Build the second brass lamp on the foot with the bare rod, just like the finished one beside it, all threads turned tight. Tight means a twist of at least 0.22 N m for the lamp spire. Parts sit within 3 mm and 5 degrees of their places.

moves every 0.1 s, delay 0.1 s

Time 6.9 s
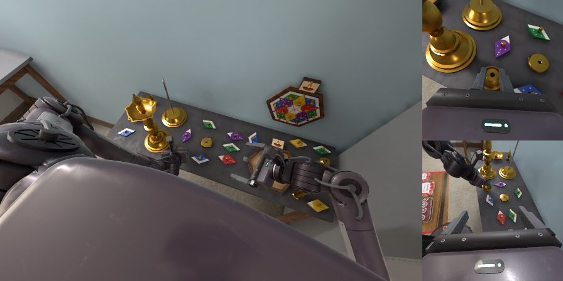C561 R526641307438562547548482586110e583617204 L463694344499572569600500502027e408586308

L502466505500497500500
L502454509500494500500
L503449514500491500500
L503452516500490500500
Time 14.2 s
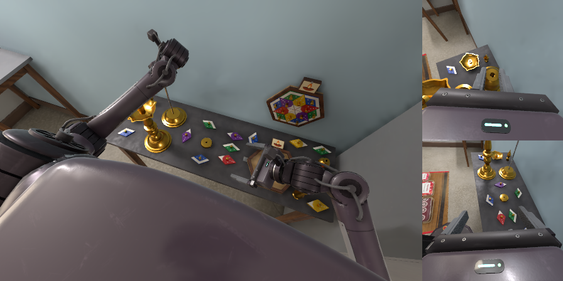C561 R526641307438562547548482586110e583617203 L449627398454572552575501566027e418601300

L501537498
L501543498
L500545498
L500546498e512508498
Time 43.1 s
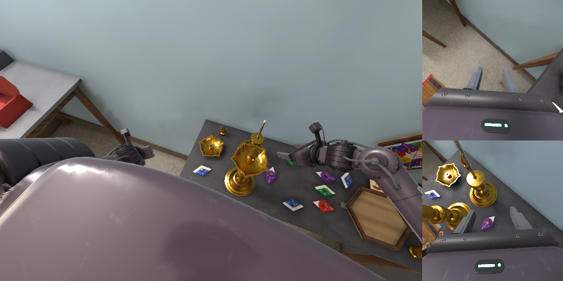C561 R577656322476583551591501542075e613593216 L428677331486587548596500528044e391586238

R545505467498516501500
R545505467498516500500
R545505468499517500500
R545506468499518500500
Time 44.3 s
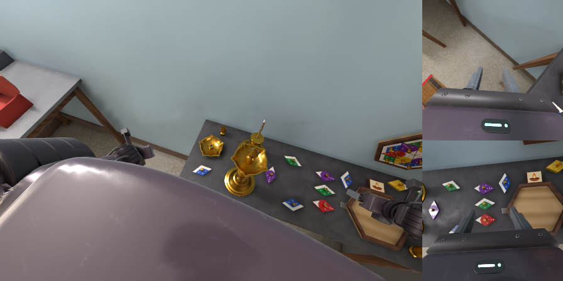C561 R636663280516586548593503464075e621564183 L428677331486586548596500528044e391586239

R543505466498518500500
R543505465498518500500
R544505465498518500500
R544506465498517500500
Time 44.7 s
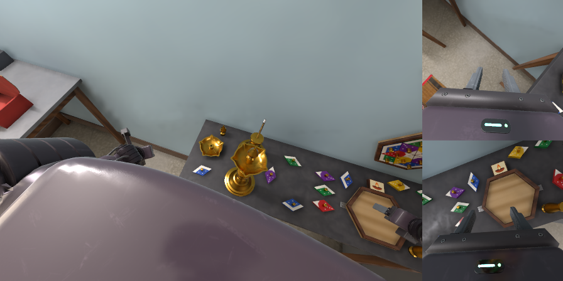C561 R655666265527587540580503440075e621558181 L428677331486586548596500528044e391586239

R544505466499516500500
R543506466499516500500
R542510466498515500500
R541513467498514500500
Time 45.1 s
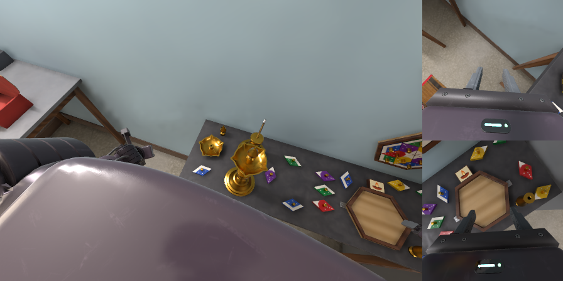C561 R675669250536588530562502422075e621557180 L428677331486586548596500528044e391586239

R540515468499513500500
R535517471499511500500
R526514478499508499500
R515509487499505499500
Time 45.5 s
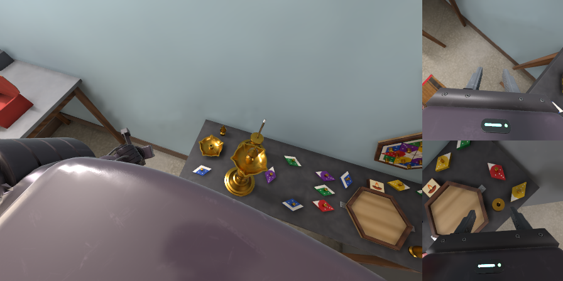C561 R691677237540589522547501412075e620566182 L428677331486586548596500528044e391586239

R506504494
R501500498
hold
hold
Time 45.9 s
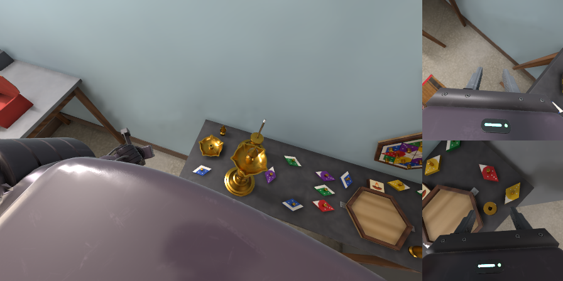C561 R695679235541589520545500411075e619570184 L428677331486586548596500528044e391586239

hold
hold
R498498500
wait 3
R501506502501500500477
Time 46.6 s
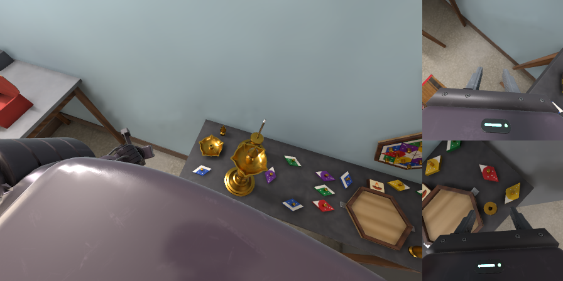C561 R694678235541589520545500411075e620570184 L428677331486586548596500528044e391586239

R503513505
R503516506
R504514506
R502508503
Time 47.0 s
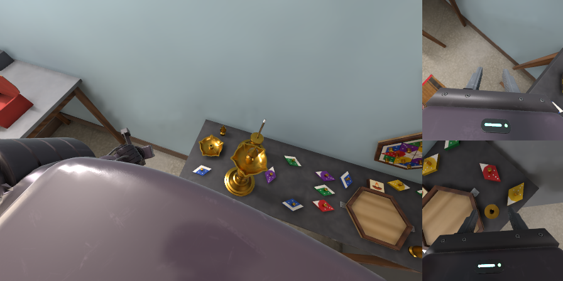C561 R696684237541589521545501411058e619575187 L428677331486586548596500528044e391586239

hold
hold
hold
R499499500
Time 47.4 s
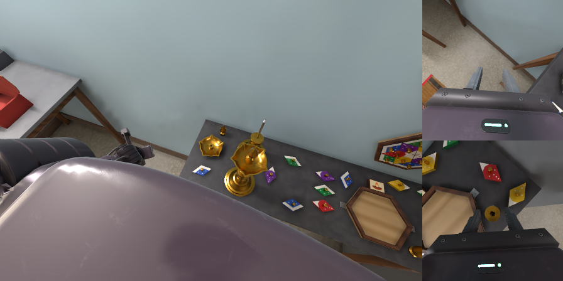C561 R697686238541589521545500411052e618578189 L428677331486586548596500528044e391586239

hold
hold
hold
R499498500500500499460
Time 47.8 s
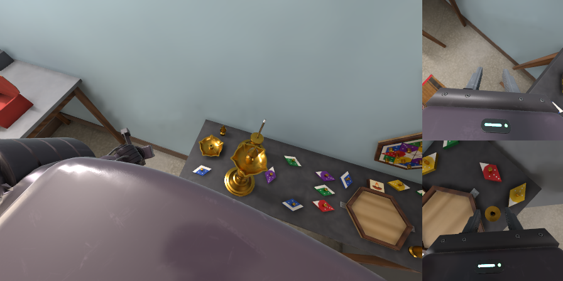C561 R697686238541589521545500411052e618578189 L428677331486586548596500528044e391586239

R499498499500500499460
R499499499500500500460
hold
hold
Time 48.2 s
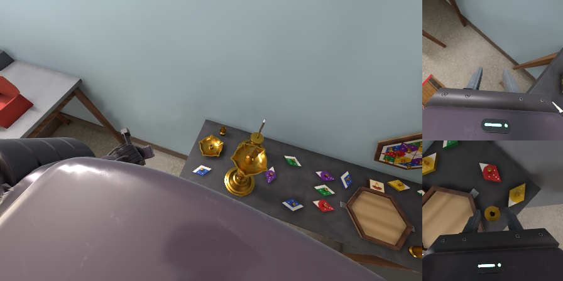C561 R697686238541589521545500411047e618578189 L428677331486586548596500528044e391586239

R498499500500500500461
hold
hold
R498497500
R498490499
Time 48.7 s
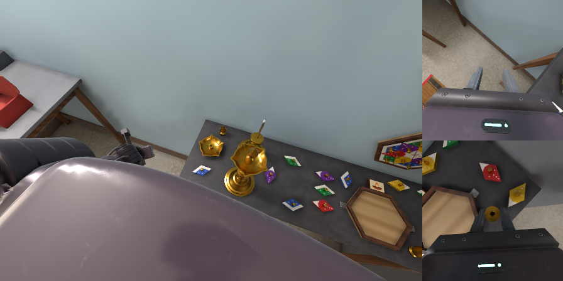C561 R697686238541589521545500411031e618578189 L428677331486586548596500528044e391586239

R497481498
R487471493500499499500
R473466488500498499500
R462466485500496500500
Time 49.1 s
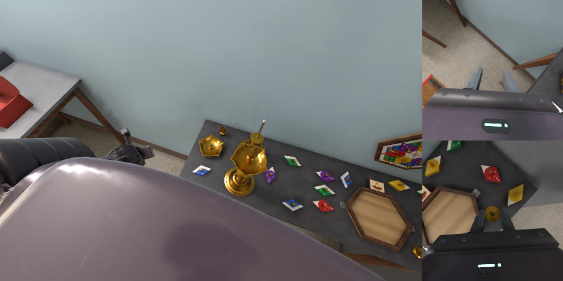C561 R694679236541589521545500411031e619570184 L427677331485586548596501528044e391586238

R455470485501495500500
R453473485500496500500
R453473485500496501500
R453473490500495501500
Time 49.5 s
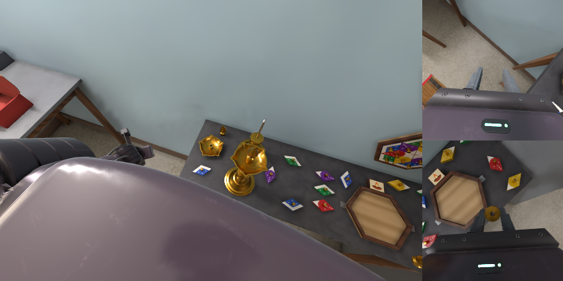C561 R676666231540588523550500414031e621542180 L428677331486586548596500528044e391586239

R453473495500495500500
R453474504500495500500
R453475512500494500500
R455478522500494500500
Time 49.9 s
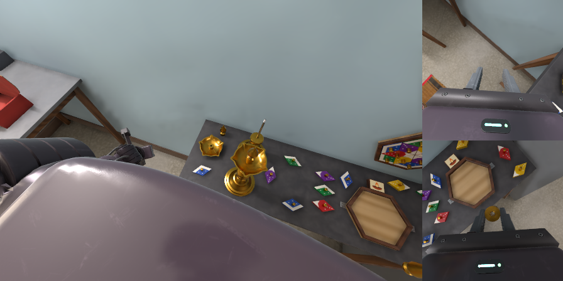C561 R656655229538589526557500418031e618523184 L428677331486586548596500528044e391586239

R458480529500494500500
R461482534501494500500
R464484537501494500500
R464485539500493500500
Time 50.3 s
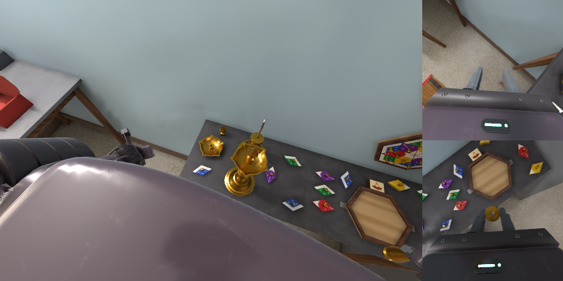C561 R638647241535589530564500423031e616517185 L428677331486586548596500528044e391587239

R464485539500493500500
R464485539501494500500
R465486539501494500500
R470487533500494500500
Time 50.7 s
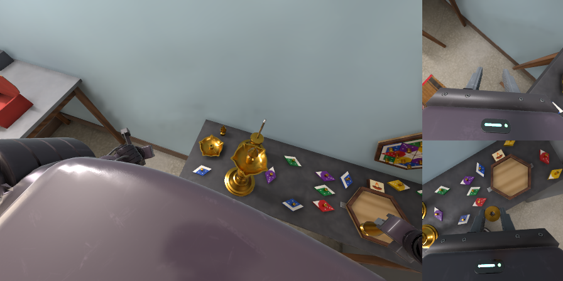C561 R622641258532589533571500430031e619525183 L428677331486586548596500528044e391586239

R476489526500495500500
R480490522501497500500
R481491520500497500500e496580504
R481492520500496500500e494566518
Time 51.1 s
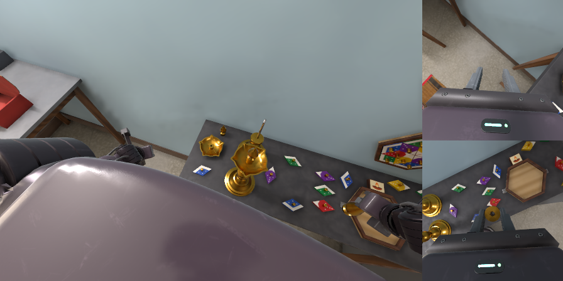C561 R611636271530589535576500435031e621553180 L428677331486587548596500528044e391586238

R480492522500496500500e496551528
R480492521500497500500e501529534
R481492519500497500500e509503535
R484493516500497500500e512486532
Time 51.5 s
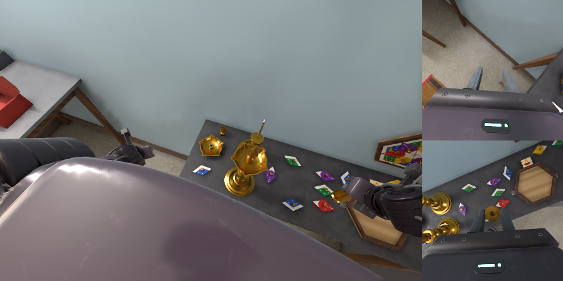C561 R603633280528589537579501439031e620575191 L428677331486587548596500528044e391586239

R486493514501497500500e510481529
R486492514501498500500e509481530
R486492514500498500500e507481532
R482491519500497500500e505479538
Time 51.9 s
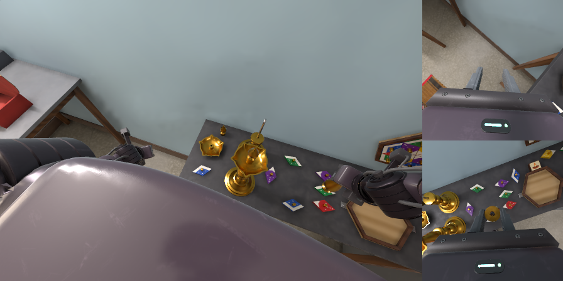C561 R597630287526589538582501442031e625568204 L428677331486587548596500528044e391586238

R478489524500496500500e503476544
R476488527500496500500e499476547
R472486531501496499500e493477552
R467485535501495500500e487475554
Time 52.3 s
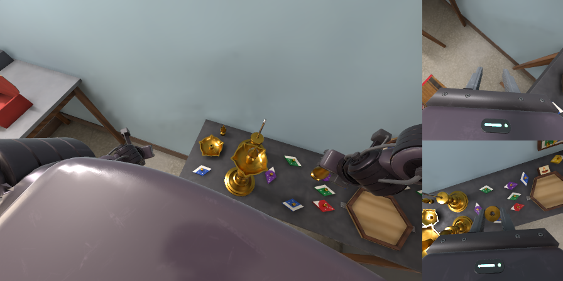C561 R588626297524589539585500447031e626559223 L428677331486587548596500528044e391586238

R464484538500494500500e482471555
R464484538500494500500e477467551
R465484538501495500500e472462546
R466484538501496500500e467459541
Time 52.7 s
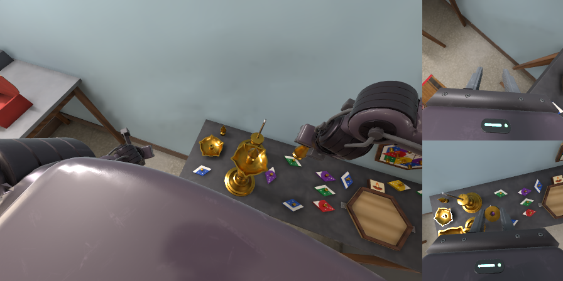C561 R573621314521589540589500454031e618547246 L428677331486587548596500528044e391586238

R466484536501496500500e464463536
R468484534501496500500e465470529
R476488526e473483521
R485492516500498500500
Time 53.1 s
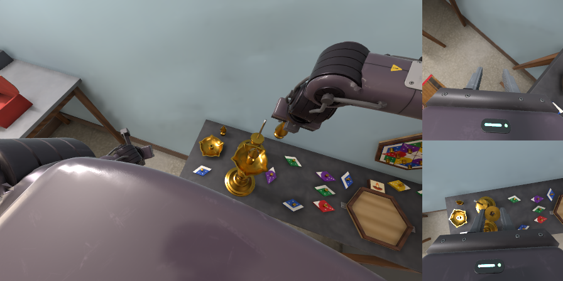C561 R559615330519589542591500459031e604530262 L428677330486587548596500528044e392586238

R493495507
hold
hold
hold
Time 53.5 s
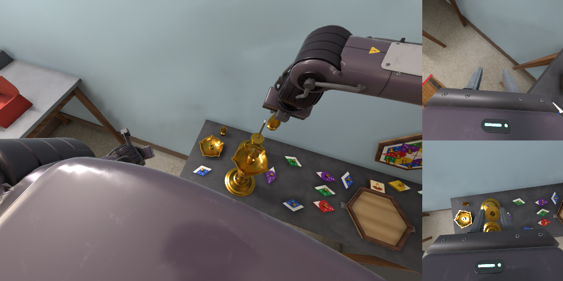C561 R554613335518589542592500461031e599529265 L428677330486587548596500528044e392586238

hold
hold
R501499498
R502499497
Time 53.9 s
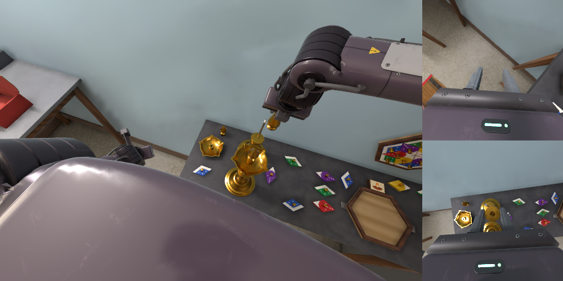C561 R554613335518589542592500461031e599529266 L428677330486587548596500528044e392586238

hold
hold
hold
R497498506
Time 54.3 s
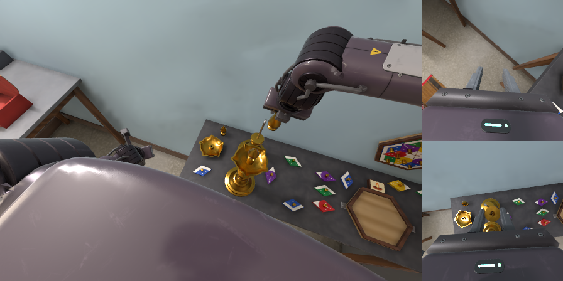C561 R555613335518589542592500461031e599529265 L428677330486587548596500528044e391586238

R494499514
R493500519
R493501520
R495504513
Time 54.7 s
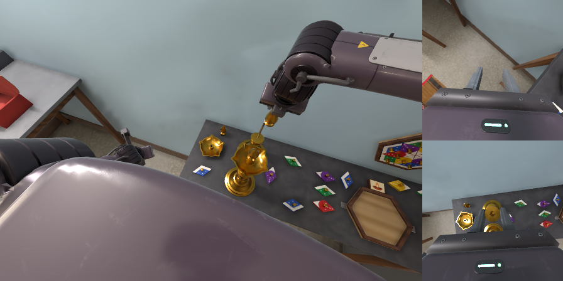C561 R553613341518589542592500460031e596530269 L428677331486587548596500528044e392586238

R498507503
R501508498
R501509497
R501515498
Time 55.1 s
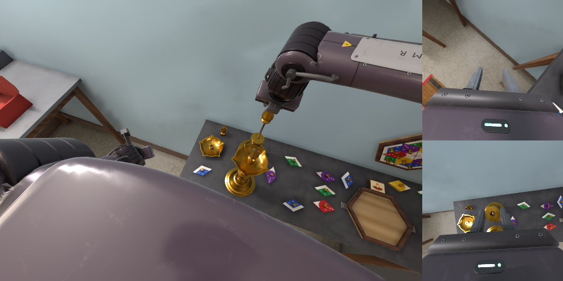C561 R551617344518589542592500461031e593532271 L428677330486587548596500528044e392586237

R500522499
R500532499
R500541498
R500544498e494522506
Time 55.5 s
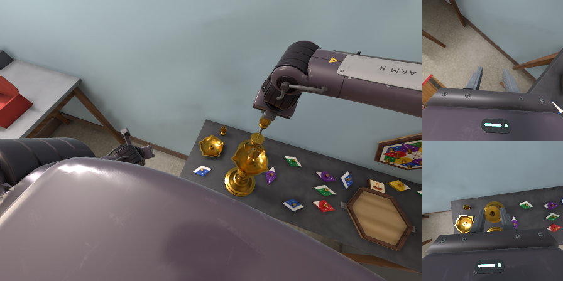C561 R551627345519589542592500460031e592538272 L428677330486587548596500528044e392586238

R500541498
R500531498
R500520497
R500512498
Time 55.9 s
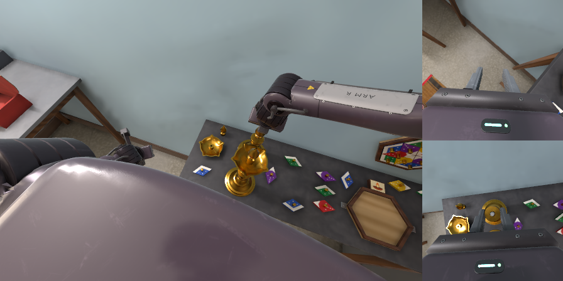C561 R551645344518589542592500461031e590547274 L428677330486587548596500528044e391586237

R500508498
R500503498
R500500498
hold
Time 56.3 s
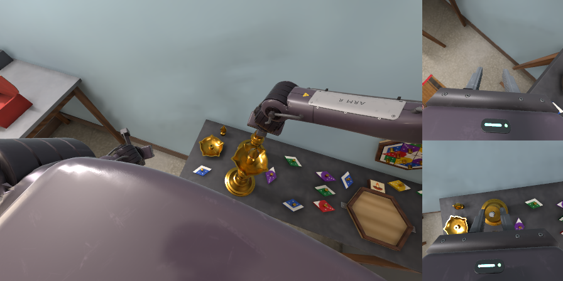C561 R551649344518589543592500460031e590550275 L428677330486587548596500528044e391586238

hold
R500499499
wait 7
R500499499500500500529 L508500501500502500500
L518502503500504500500
L532505507499508500500
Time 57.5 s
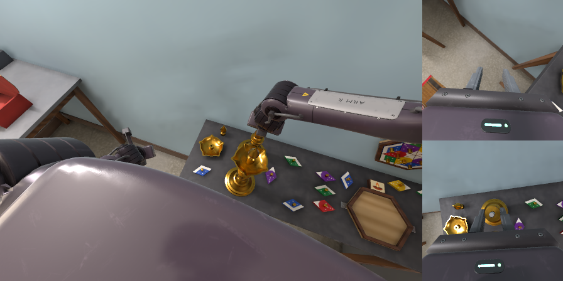C561 R551649345518589542592500460031e589550275 L430677331487587548597500526044e392586239

L544507510498512500500
L550508512497516501500e511524528
L552508512497518500500e514525527
L551508511498518500500e516523525
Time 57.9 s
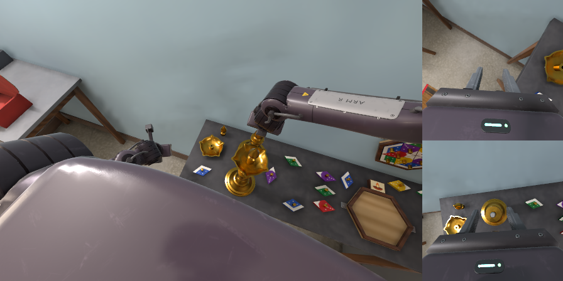C561 R551649345518589542592500460060e589549275 L449681336495588547600502506044e394594249

R501498497 L549507509498518500500
R498495492 L548507509497518500500
R495489485 L548507510497518500500
R493477479 L550508510497518500500e529523522
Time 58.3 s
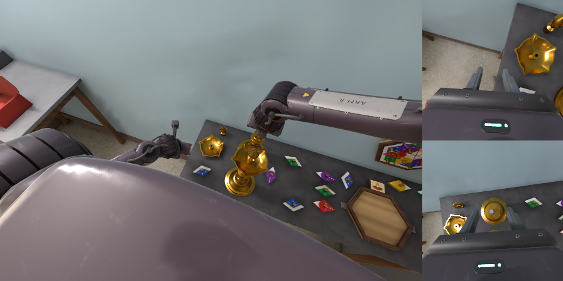C561 R550648342518589542592500461060e590549275 L471685341507590543598502479044e401603260

R494466477501499500500 L551509510497518499500e533523522
R500457487500497500500 L550511509497517499500e534520524
R510452501499495500500 L546512509498514500500e534516524
R522457507500494500500 L535510507499510500500
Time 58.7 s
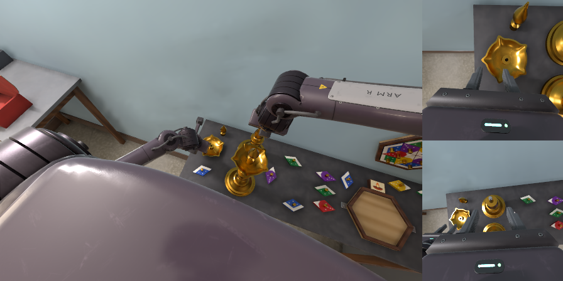C561 R549632336517589543593500464060e594541272 L492689346518592536589500455044e415612270

R533470503500493501500 L522507504499506500500
R539495494499492501500 L510503501
R541517487500491500500
R540531483500491500500
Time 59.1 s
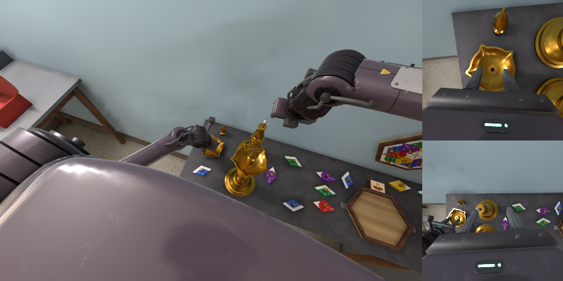C561 R563624336511589544597500474060e605534261 L500692348520592533585500448044e423615275

R537535483500491500500e525513470
R531539482500491500500
R526542482500491500500
R519546481500491500500
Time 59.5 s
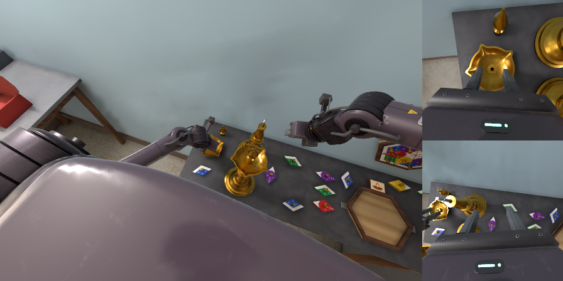C561 R578640330505589545599500488060e616541249 L500692348520592533585500448044e422615276

R512548482500492500500
R506548482500493500500e504531491
R503545484500494500500e502530493
R501534488500496500500e500525495
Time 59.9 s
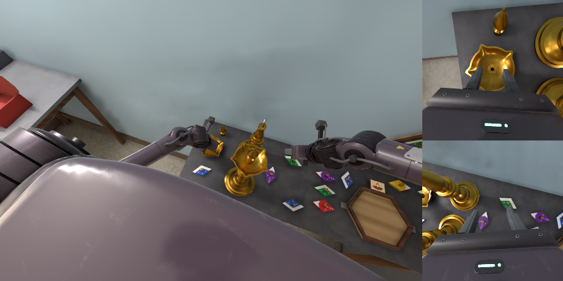C561 R583662322500589545600500499060e620552243 L500692348520592533585500448044e422615276

R500522492501497500500e500520494
R499510495e500512496
Re499504500
R499499500500500500500
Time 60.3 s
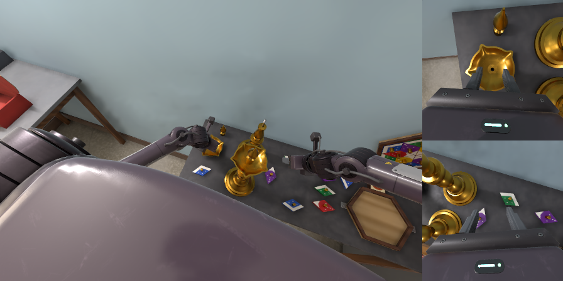C561 R583670319498589546600500503060e620560240 L500692348520592533585500448044e422615276

hold
R499499499 L500500499
hold
L500503500
L501509501
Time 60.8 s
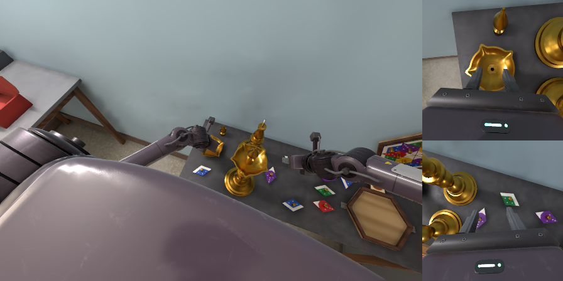C561 R583670319498589545600500503060e620560240 L500693348520592533585500448044e422615276

L502513502
L502515502
L501511502
hold
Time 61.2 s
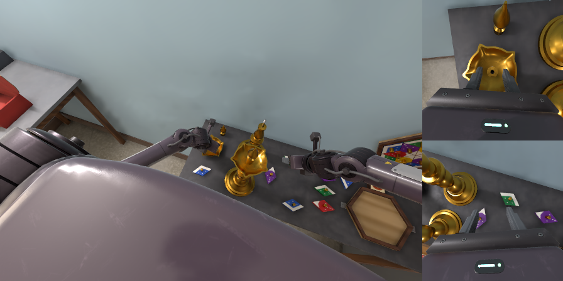C561 R583670319498589545600500503060e620560240 L501698349520592533586500448044e424616278

L500500499501500499500
L500499499
hold
L500499500500500500460
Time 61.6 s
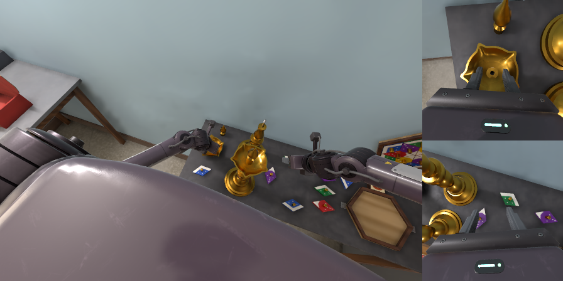C561 R583670319498589545600500503060e620560240 L501699349521592534585500448044e424616278

L500499499500500500460
L500499499500500500460
hold
L499500499500500500471
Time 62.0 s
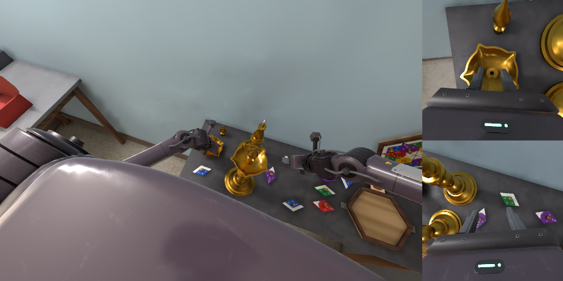C561 R583670319498589545600500503060e620560240 L501699349521592534585500448030e424616278

hold
L499495499
L500487499e500501497
L503473500e500502496
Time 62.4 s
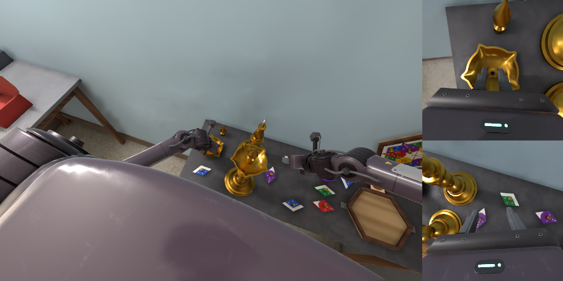C561 R583670319498589545600500503060e620560240 L501699349520592533585500448023e424616278

L506460499500498500500e502502496
L510450500501496500500e508504496
L514447500501495500500e516507495
L516448500500494500500e525510494
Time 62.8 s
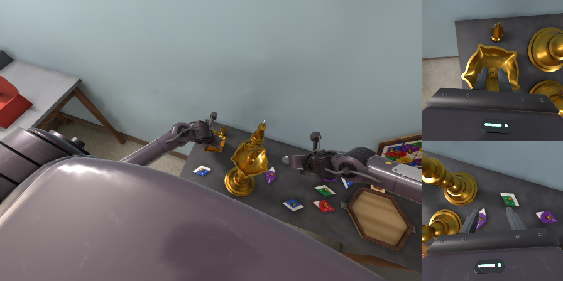C561 R583670319498589545600500503060e620560240 L504683349520592534587500450023e425616275

L517447500500493500500e533511493
L518447500500492500500e539511494
L519448500500492500500e543509497
L520448500500492500500e544506501
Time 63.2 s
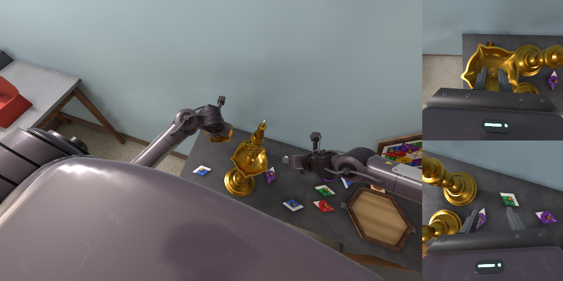C561 R583670319498589545600500503060e620560240 L511661349516592536591500460023e437621271

L521448500500493500500
L521449500500493500500
L521451500501494500500
L519460500501496499500
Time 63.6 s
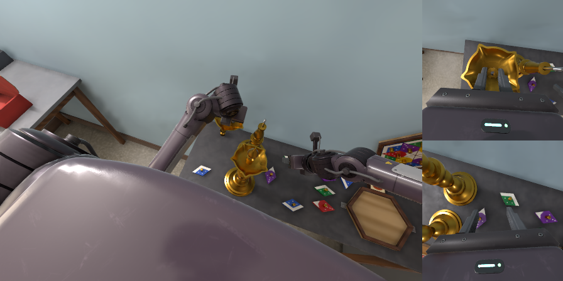C561 R583670319498589545600500503060e620560240 L520639350511592537595500470023e455622272

L513472499500497499500
L506484499
L501493499
L499497499
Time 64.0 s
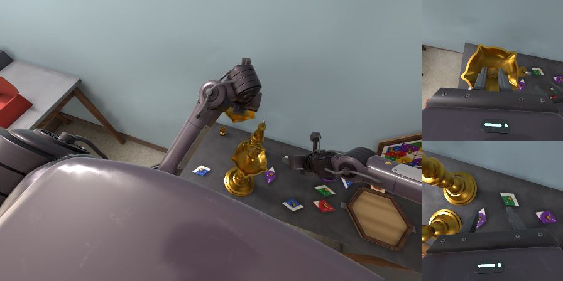C561 R583670319498589545600500503060e619560240 L526627350510592538597500475023e464620277

hold
hold
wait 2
L498500500
hold
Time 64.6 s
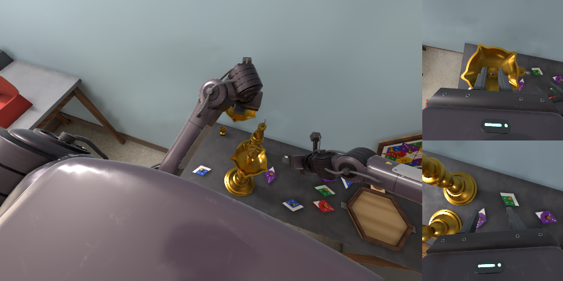C561 R583670319498589545600500503060e620560240 L526626350510592538597500475023e465620277

hold
L498498499
hold
L500498499
L506498497
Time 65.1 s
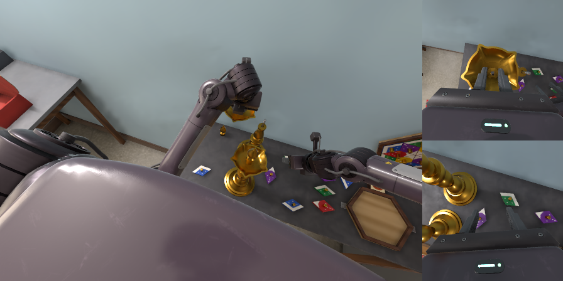C561 R583670319498589545600500503060e620560240 L526627350510592538597500475023e464620277

L512498496
L518499495
L523499494
L525498493
